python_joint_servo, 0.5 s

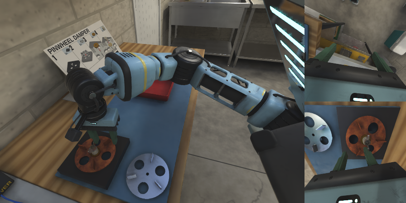R joints 142 32 -94 76 -77 98 -48, 610 -213 90, 0 0 -100, 100 4 0, 50. L joints 137 42 -65 114 -67 115 -101, 421 192 167, 0 0 -100, 0 100 0, 110. Torso joints 270. Base. Camera 414 64 510, 10 -74 -67, -99 -10 -4
right.servo_j([2.482, 0.566, -1.645, 1.334, -1.350, 1.703, -0.833])
right.gripper.move(0.050)
left.servo_j([2.400, 0.736, -1.140, 1.990, -1.162, 2.010, -1.759])
left.gripper.move(0.110)
torso.move(0.270)
base.move(0.000, 0.000, 0.000)

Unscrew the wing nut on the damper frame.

right.servo_j([2.476, 0.446, -1.675, 1.141, -1.345, 1.699, -0.811])
left.servo_j([2.397, 0.737, -1.141, 1.992, -1.164, 2.009, -1.761])
